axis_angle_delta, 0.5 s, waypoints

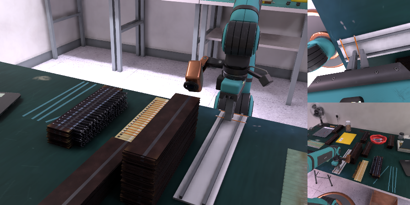R 369 20 28, 0 0 -100, 100 -6 0, 10. Camera 1165 100 470, -82 -33 -47, -37 93 1

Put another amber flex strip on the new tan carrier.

position: 0.0 0.1 -0.5; rotation: 0.00 0.10 0.99 0.5; gripper: 0.0
